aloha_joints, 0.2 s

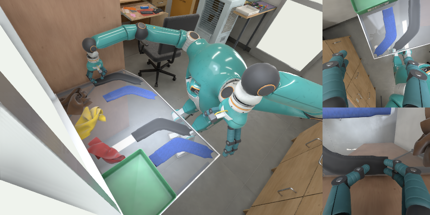R joints 122 44 -95 43 106 -87 3, 688 -218 887, 1 -6 -100, 93 36 -1, 31, tips 0 -24 144, 12 25 146, -12 25 146. L joints 63 138 -14 103 -43 105 -73, 323 416 1140, 0 0 -100, 0 -100 0, 126, tips 0 75 145, 12 -74 147, -12 -74 147. Torso joints 377. Base. Camera 635 580 1574, -29 -55 -78, -94 33 12
[1.107, 2.401, -0.240, 1.805, -0.756, 1.828, -1.269, 1.00, 0.000, 0.075, 0.145, 0.012, -0.074, 0.147, -0.012, -0.074, 0.147, 2.137, 0.760, -1.665, 0.749, 1.853, -1.519, 0.054, 0.25, 0.000, -0.024, 0.144, 0.012, 0.025, 0.146, -0.012, 0.025, 0.146, 0.377, 0.000, 0.000, 0.000]

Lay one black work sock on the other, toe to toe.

[1.107, 2.401, -0.241, 1.805, -0.756, 1.828, -1.269, 1.00, 0.000, 0.075, 0.145, 0.012, -0.074, 0.147, -0.012, -0.074, 0.147, 2.113, 0.768, -1.659, 0.739, 1.848, -1.497, 0.034, 0.22, 0.000, -0.021, 0.144, 0.012, 0.022, 0.146, -0.012, 0.022, 0.146, 0.377, 0.000, 0.000, 0.000]
